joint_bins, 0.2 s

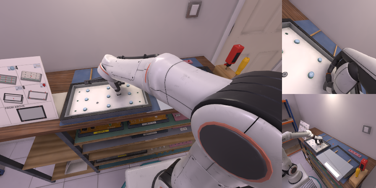R joints -25 -5 120 -47 41 37, 565 164 23, 4 -10 -99, 100 0 5, 0, tips 25 53 154, 26 79 157, 9 63 92, -14 60 82, -31 59 74. Torso joints 320. Base. Head -11 46. Camera 20 141 538, 68 -14 -72, -20 -98 0

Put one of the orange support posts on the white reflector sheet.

128 127 127 129 129 127 0 128 124 130 128 132 130 128 127 130 128 127 130 128 127 130 128 128 128 128 128 128
